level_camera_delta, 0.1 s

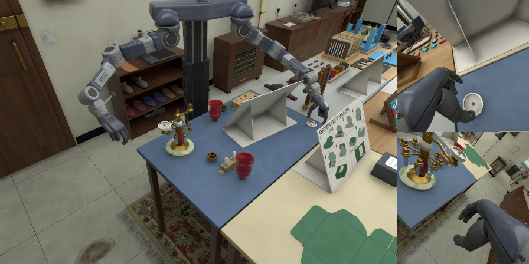R -362 766 903, 1 100 1, 85 -1 -52, 36, tips 15 21 124, 23 72 126, 6 72 125, -10 40 66, -22 39 59. L 676 867 1197, -11 99 -13, -76 0 65, 49, tips 15 -3 124, 15 -90 125, 6 -44 74, -10 -40 66, -22 -40 59. Base. Camera 917, 0 63 78, 100 0 0

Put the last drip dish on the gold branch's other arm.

R500500500500500500501t500500501m500500500l500500500 L490519508500500500501t500500500i500500500m500500500r500500499l500500500 B500500500
